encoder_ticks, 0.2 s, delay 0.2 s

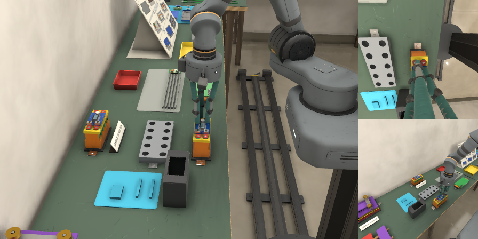R joints 53 -69 14 136 -9 35 55, 397 -57 89, 0 0 -100, -74 -67 0, 20. Torso joints 721. Base. Camera 388 1011 762, 6 -84 -54, -100 -7 0
2652,1264,2209,3592,1945,2446,2672,20,721,0,0,2048

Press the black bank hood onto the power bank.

2649,1266,2193,3587,1938,2469,2667,24,721,0,0,2048
